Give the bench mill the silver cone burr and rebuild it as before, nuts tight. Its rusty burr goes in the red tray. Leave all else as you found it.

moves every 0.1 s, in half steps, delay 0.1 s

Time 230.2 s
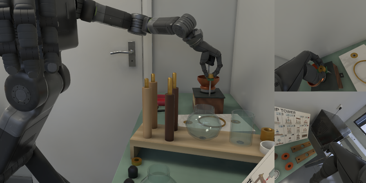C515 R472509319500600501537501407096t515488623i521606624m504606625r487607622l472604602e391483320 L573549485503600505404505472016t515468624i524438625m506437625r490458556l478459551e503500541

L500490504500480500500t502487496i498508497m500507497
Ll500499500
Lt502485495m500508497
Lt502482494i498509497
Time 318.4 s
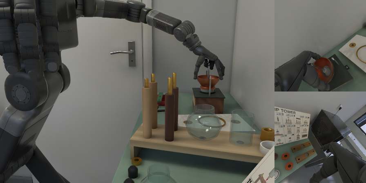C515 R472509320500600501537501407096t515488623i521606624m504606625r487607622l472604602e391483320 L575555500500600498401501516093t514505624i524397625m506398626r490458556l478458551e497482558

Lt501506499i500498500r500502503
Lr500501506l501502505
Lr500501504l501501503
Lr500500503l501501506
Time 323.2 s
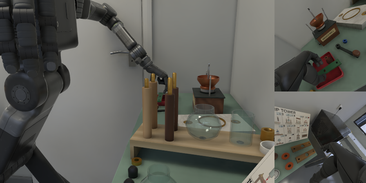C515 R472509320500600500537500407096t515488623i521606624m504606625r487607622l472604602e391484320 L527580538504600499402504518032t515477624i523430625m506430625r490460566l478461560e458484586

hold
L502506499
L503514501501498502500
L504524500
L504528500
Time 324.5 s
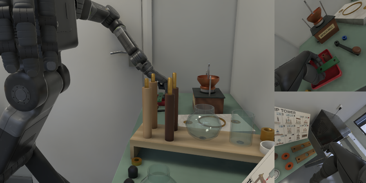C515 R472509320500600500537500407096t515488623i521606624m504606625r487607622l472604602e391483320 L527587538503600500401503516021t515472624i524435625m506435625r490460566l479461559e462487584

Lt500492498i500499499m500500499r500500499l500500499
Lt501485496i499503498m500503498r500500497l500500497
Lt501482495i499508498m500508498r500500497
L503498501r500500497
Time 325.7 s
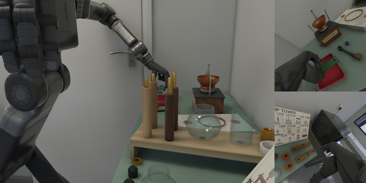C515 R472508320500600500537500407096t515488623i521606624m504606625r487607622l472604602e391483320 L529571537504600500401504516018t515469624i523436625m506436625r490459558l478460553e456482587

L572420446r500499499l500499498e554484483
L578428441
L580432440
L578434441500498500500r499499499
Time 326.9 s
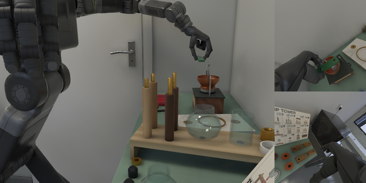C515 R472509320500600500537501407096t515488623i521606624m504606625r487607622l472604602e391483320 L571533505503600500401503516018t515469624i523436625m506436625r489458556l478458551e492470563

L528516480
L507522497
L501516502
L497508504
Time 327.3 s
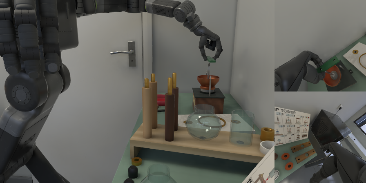C515 R472509320500600501537501407096t515488623i521606624m504606625r487607622l472604602e391483320 L576536500503600499401503515018t515469624i523436625m506436625r489458556l478458551e496472560

L498502501
L498500501
hold
hold
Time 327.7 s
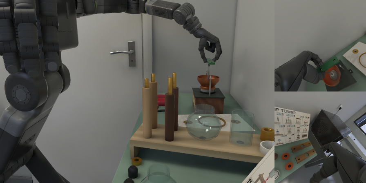C515 R472509320500600501537501407096t515488623i521606624m504606625r487607622l472604602e391483320 L576537500504600499401504515018t515469624i523436625m506436625r489458556l478458551e496473560

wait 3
L497496504
hold
hold
L498498501
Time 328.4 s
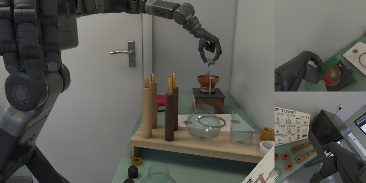C515 R472509320500600501537501407096t515488623i521606624m504606625r487607622l472604602e391483320 L576537501504600499401504515018t515469624i523436625m506436625r489458556l478458551e495473560

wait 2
L500500500501502502500
hold
L500502500500502500500
L498504501
L499506503
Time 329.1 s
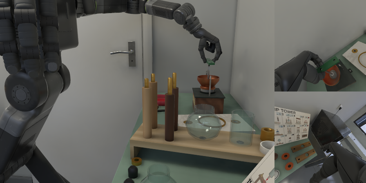C515 R472509320500600501537501407096t515488623i521606624m504606625r487607622l472604602e391483320 L576537501503600500401503516018t515469624i523436625m506436625r489458556l478458551e495473560

L498506501
L501506502
L500504500
hold
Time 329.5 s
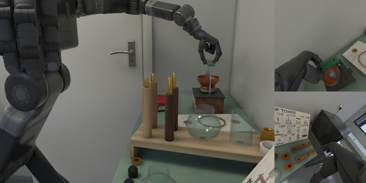C515 R472509320500600501537501407096t515488623i521606624m504606625r487607622l472604602e391483320 L576539501503600499401503516018t515469624i523436625m506436625r489458556l478458551e496474560

L498500501
hold
hold
hold
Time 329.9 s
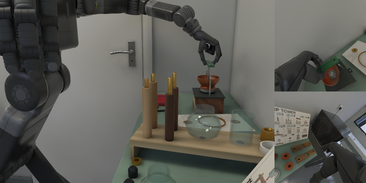C515 R472509320500600501537501407096t515488623i521606624m504606625r487607622l472604602e391483320 L576539501503600499401503516018t515469624i523436625m506436625r489458556l478458551e496474560

L499500503
L499506503
L500510500
L500510500
L500506500
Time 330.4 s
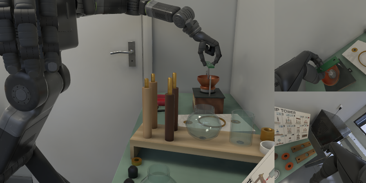C515 R472509320500600501537501407096t515488623i521606624m504606625r487607622l472604602e391483320 L576541501503600499401503516018t515469624i523436625m506436625r489458556l478458551e496475559

L499506503
hold
hold
hold
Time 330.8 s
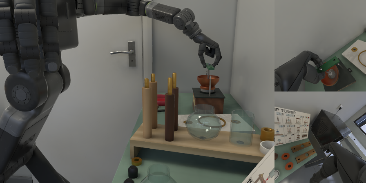C515 R472509320500600501537501407096t515488623i521606624m504606625r487607622l472604602e391483320 L576542501503600499401503516018t515469624i523436625m506436625r489458556l478458551e496475559

L498510501
L498522501
L498530501
L501526502
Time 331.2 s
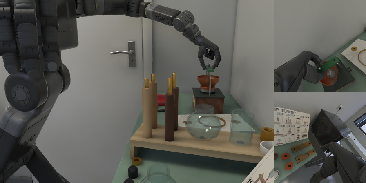C515 R472509320500600501537501407096t515488623i521606624m504606625r487607622l472604602e391483320 L576546501503600500401503516018t515469624i523436625m506436625r489458556l478458551e496477559

L499518503
L498512501e503500496
L498508501t500486496r500499500
L500506500
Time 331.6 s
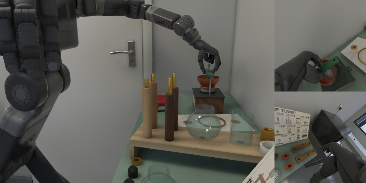C515 R472509320500600501537501407096t515488623i521606624m504606625r487607622l472604602e391483320 L576549501503600500401503516018t515469624i523436625m506436625r489458556l478458551e497478558

hold
L500500500
hold
hold
hold
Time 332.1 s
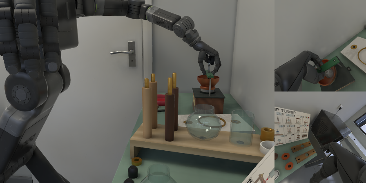C515 R472509320500600501537501407096t515488623i521606624m504606625r487607622l472604602e391483320 L576550500503600499401503516018t515469624i523436625m506436625r490457556l478458551e497478558

L498502501
L499506503
L499508503
L499508503500498500500
L498506501500500500500
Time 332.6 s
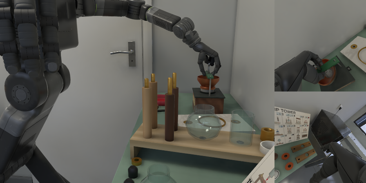C515 R472509320500600501537501407096t515488623i521606624m504606625r487607622l472604602e391483320 L576552501503600499401503516018t515469624i523436625m506436625r490457556l478458551e497479558

L499504503500502500500
L500502500500504500500
hold
L497502499
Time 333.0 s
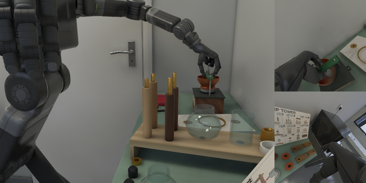C515 R472509320500600501537501407096t515488623i521606624m504606625r487607622l472604602e391483320 L576552501503600499401503517018t515469624i523436625m506436625r490457556l478458551e497479558

L498502501500498500500
hold
hold
hold
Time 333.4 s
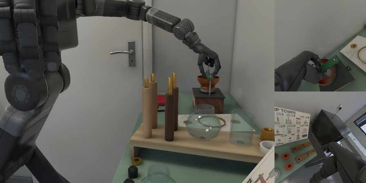C515 R472509320500600501537501407096t515488623i521606624m504606625r487607622l472604602e391483320 L576552501503600500401503516018t514469624i523436625m506436625r490457556l478458551e497479558

hold
L500500500
L501500502
L501500502500498500500
L499500503500500500500
L499500503500504500500
L497500504t502486496i499507498
L498500501500500500500
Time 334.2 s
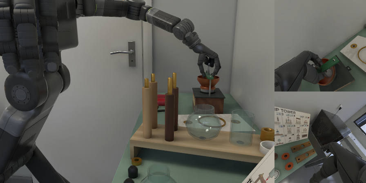C515 R472509320500600501537501407096t515488623i521606624m504606625r487607622l472604602e391483320 L576552501503600499401503517018t515469624i523436625m506436625r490457556l478458551e497479558

L497500499500496500500
hold
L499500498500500500500
L501500497500504500500
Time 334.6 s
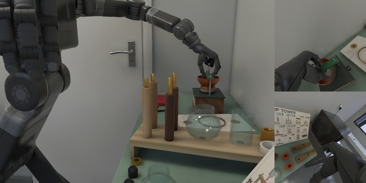C515 R472509320500600501537501407096t515488623i521606624m504606625r487607622l472604602e391483320 L576552501503600500401503515018t515469624i523436625m506436625r490457556l478458551e497479558

L502500499
L501500502500500500500
hold
L499502503
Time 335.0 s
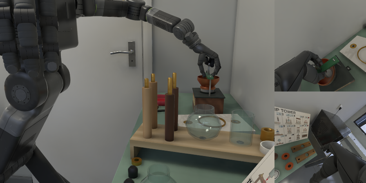C515 R472509320500600501537501407096t515488623i521606624m504606625r487607622l472604602e391483320 L576552501503600500401503516018t515469624i523436625m506436625r490457556l478458551e497480558

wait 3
L500500504
L498500505498496501500
L497500504
L496500502500500500500
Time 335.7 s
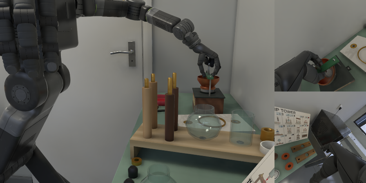C515 R472509320500600501537501407096t515488623i521606624m504606625r487607622l472604602e391483320 L576552501503600499401503515018t515469624i523436625m506436625r490457556l478458551e497480558

L497500499500508500500
L499500498500506500500
L499500498500500500500
L501500497500494500500
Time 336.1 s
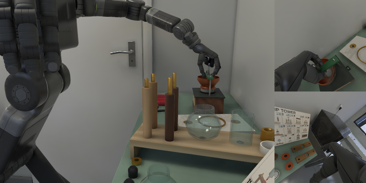C515 R472509320500600501537501407096t515488623i521606624m504606625r487607622l472604602e391483320 L576552501503600499402503517018t515469624i523436625m506436625r490457556l478458551e497480558

L502500499500494500500
L503500501500500500500
L502500504500508500500
L501496506500506500500
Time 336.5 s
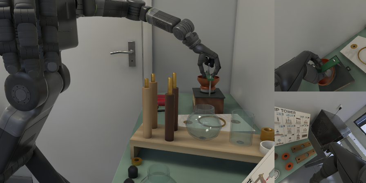C515 R472509320500600501537501407096t515488623i521606624m504606625r487607622l472604602e391483320 L576553500503600499401503516018t515469624i523436625m506436625r490457556l478458551e497480558

L498496505500500500500
L497498504500496500500
L497500499
hold
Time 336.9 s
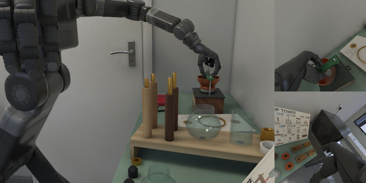C515 R472509320500600501537501407096t515488623i521606624m504606625r487607622l472604602e391483320 L576553501503600499401503516018t515469624i523436625m506436625r490457556l478458551e497480558

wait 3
Lm500508496
Lt500493498i500504499m500504498
Lt500501500i500501500m500500501
L498496501i500499500m500499500
Lt500501500i500498500m500498500
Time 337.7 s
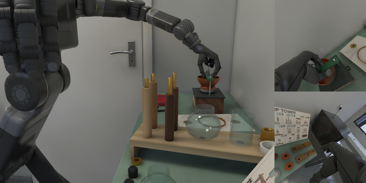C515 R472509320500600501537501407096t515488623i521606624m504606625r487607622l472604602e391483320 L576553500503600499401503516021t515471624i524435625m506435625r490457556l478458551e497480558

Lt500502500i500498500m500498500
L501498502t500503500i500497500m500497500
Lt500503500e500492500
Lt500503500m500498500r500501502l500501502
Li500499500r500503504l500501503
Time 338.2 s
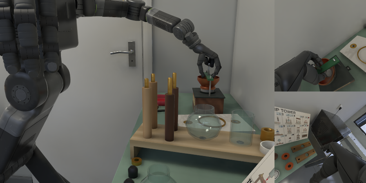C515 R472509320500600501537501407096t515488623i521606624m504606625r487607622l472604602e391484320 L576553501503600499401503516027t515474624i524432625m506432625r490457556l478458551e497479558

Lt500502500i500499500m500499500r500502507l501503504
Ll501501505
L499496503
L498490501r500500502l500500503
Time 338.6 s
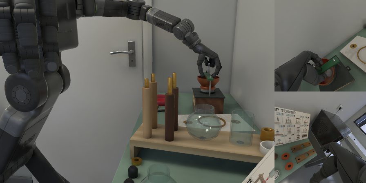C515 R472509320500600501537501407096t515488623i521606624m504606625r487607622l472604602e391484320 L576553501503600499401503516030t515476624i524431625m506431625r490459563l478461556e497479558

L498474501r500500502
L500454500l500500502
L501430502r500500502
L500412504t500502500i500498500m500498500l501500501
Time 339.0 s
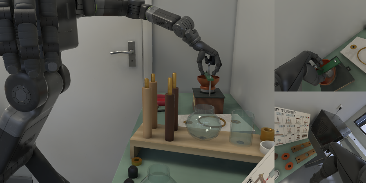C515 R472509320500600501537501407096t515488623i521606624m504606625r487607622l472604602e391484320 L576547500503600499401503516030t515476624i524431625m506431625r490459565l478461559e496476559

L491406513500494500500l501500501e484456517
L479422526502488499500
L458474547502484499500
L443528567502484499500
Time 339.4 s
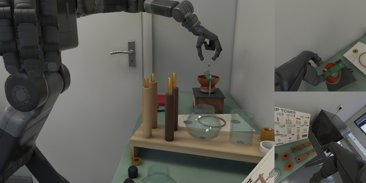C515 R472509320500600501537501407096t515488623i521606624m504606625r487607622l472604602e391484320 L573531503504600500401504512034t515478624i524429625m506429625r490459566l479461560e492470564

L432564581501484502500
L430570582501486502500
L430572582501486502500
L431570579502486499500
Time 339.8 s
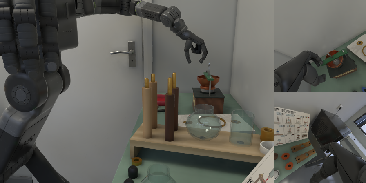C515 R472509320500600501537501407096t515488623i521606624m504606625r487607622l472604602e391484320 L561542518503600501400503502034t515478624i524429625m506429625r490459566l479461560e480476575

L431570579502486499500
L431568579500486500500
L431570579501486502500
L432570581503484501500
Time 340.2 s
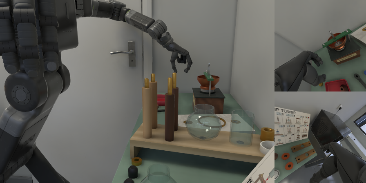C515 R472509320500600501537501407096t515488623i521606624m504606625r487607622l472604602e391484320 L548555533504600502400504492034t515478624i524429625m506429625r490459566l479461560e467480583

L433570578502486499500
L431570579502486499500
L431570579500486500500
L433568578501486502500
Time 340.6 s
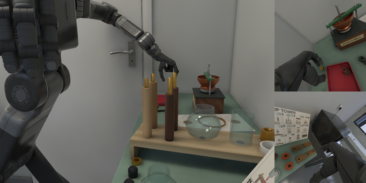C515 R472509320500600501537501407096t515488623i521606624m504606625r487607622l472604602e391484320 L535569548504600503402504483034t515478624i524429625m506429625r490459566l479461560e456482587

L438564574501486502500
L444558564503488501500
L462546545502490499500
L477534526
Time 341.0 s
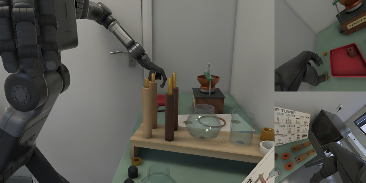C515 R472508320500600500537500407096t515488623i521606624m504606625r487607622l472604602e391484320 L523581561503600504403504475034t515478624i524429625m506429625r490459566l479461560e450482589

L494518510500496500500
hold
hold
hold
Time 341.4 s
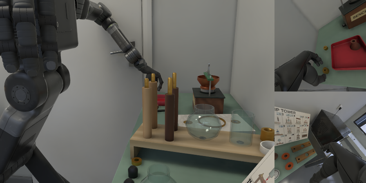C515 R472509320500600500537500407096t515488623i521606624m504606625r487607622l472604602e391484320 L521584564503600505404504472034t515478624i524429625m506429625r490459566l479461560e450483588

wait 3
L504500498
hold
L504500498
hold
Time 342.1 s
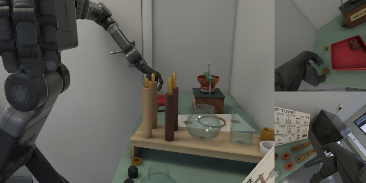C515 R472509320500600500537500407096t515488623i521606624m504606625r487607622l472604602e391484320 L522584563503600505404504472034t515478624i524429625m506429625r490459566l479461560e451483588

hold
L503508501
L502516499
L502526499
L504528498
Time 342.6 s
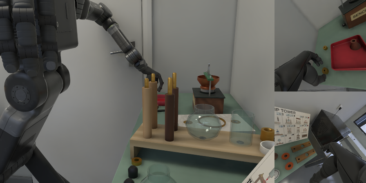C515 R472509320500600500537500407096t515488623i521606624m504606625r487607622l472604602e391484320 L522586563503600505404504472034t515478624i524429625m506429625r490459566l479461560e453484588

L502526499
L502520499t500497500i500502500m500502500
L500512500t500492500i500508500m500508500
L501506502t500498500i500501500m500501500
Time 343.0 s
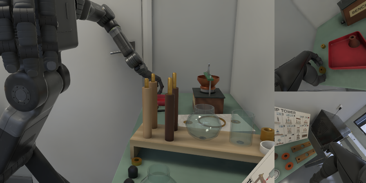C515 R472509320500600500537500407096t515488623i521606624m504606625r487607622l472604602e391484320 L522591563503600505404504472032t515477624i524430625m506430625r490459566l479461560e455485587

Lt501489498i499505499m500505499r500500498l500500498
Lt500498500i500503500m500503500r500501500l500501500
Lt500497500l500500501
Lt500504501i501503501m500499501r500500501l500500501
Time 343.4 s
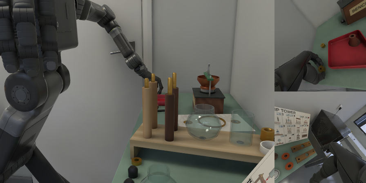C515 R472509320500600500537500407096t515488623i521606624m504606625r487607622l472604602e391484320 L522591563503600505404504472020t515470624i523435625m506435625r490460565l479461559e456486587

Lt500498500i500501500m500501500
L502500499t501486496i499505498m500506497r500499498l500500498
Lt502475491i498511496m499513495r500500497l501500497
L502498499t503473489i498513495m499514494
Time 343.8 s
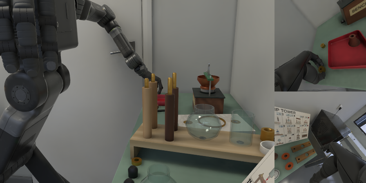C515 R472509320500600500537500407096t515488623i521606624m504606625r487607622l472604602e391484320 L522591563503600505404504472017t515468624i523437625m506436625r490459565l478461559e456486587

L502494499t502476491r500500497l501499497
L502482499r500500497
L502464499500496500500l501499498
L508444489500492500500t502476490r500500497l500500498
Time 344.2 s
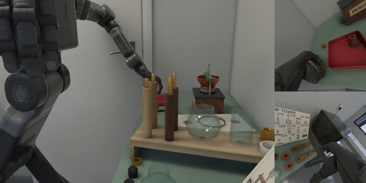C515 R472509320500600500537500407096t515488623i521606624m504606625r487607622l472604602e391484320 L522590563503600505404504472015t515468624i523439624m506437625r490460561l479460555e454484587

L520424473500488500500
L537416447500484500500r500499497l500500498
L552420427500482500500
L560430412500482500500t502476491r500499498l500499498e571502477
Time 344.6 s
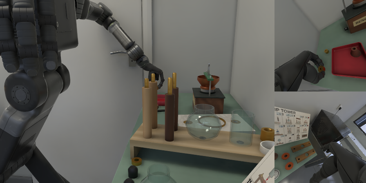C515 R472508320500600500537500407096t515488623i521606624m504606625r487607622l472604602e391484320 L526576557503600505407505464015t516467623i523438624m506436625r490459559l479460553e454483587

L565434407501482502500
L564432406501482502500
L564432406500480500500t501477491i498511497r500499499l500499499
L563432408500480500500
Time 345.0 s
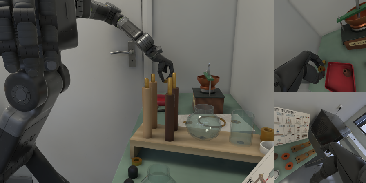C515 R472509320500600500537500407096t515488623i521606624m504606625r487607622l472604602e391483320 L537563540502600505412504453015t515467624i523438624m506437625r490459557l478459552e471483580

L565432407500480500500
L564432406500482500500t501479492i499510496m500512495r500499499
L564432406500482500500t501480493e592482419
L563432408500482500500i499509497m500511496e584476416
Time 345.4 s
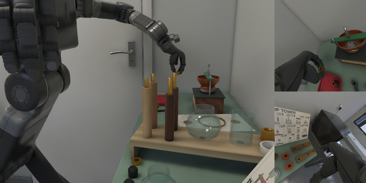C515 R472509320500600500537500407096t515488623i521606624m504606625r487607622l472604602e391483320 L549551522502600506419504442015t515467624i523439625m506436625r490457556l478458551e489481567

L563432408500482500500t501481493e580476407
L563432408500482500500e573478401
L561432409500482500500e565478398
L563444408500478500500e560480388
